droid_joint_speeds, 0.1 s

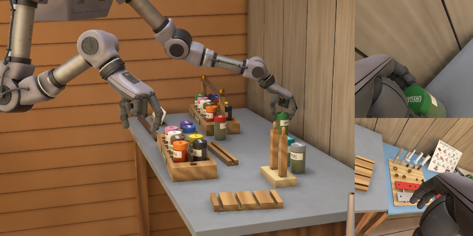R joints -12 12 135 8 -85 9, 384 -300 269, 0 0 -100, 100 0 0, 63, tips 14 8 124, 24 85 125, 5 85 126, -11 40 66, -27 38 59. L joints 27 26 44 20 -38 6, 562 568 98, 0 0 -100, -92 -39 0, 40, tips 15 -17 124, 23 -73 125, 5 -72 125, -11 -40 58, -27 -38 54. Torso joints 654. Base. Camera 954 -1397 588, -38 89 -24, 92 39 -3

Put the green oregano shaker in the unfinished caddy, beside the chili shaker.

[0.00, 0.01, 0.00, 0.00, 0.00, 0.00, 0.34, 0.000, 0.000, 0.000, 0.000, 0.000, 0.000, 0.000, 0.000, 0.000, 0.000, 0.000, 0.000, 0.000, 0.000, 0.000, -0.06, 0.00, 0.12, -0.03, -0.06, 0.06, 0.73, 0.000, 0.000, 0.000, 0.000, 0.000, 0.000, 0.000, 0.000, 0.000, 0.000, 0.000, 0.000, 0.000, 0.000, 0.000, 0.000, 0.000, 0.000, 0.00]
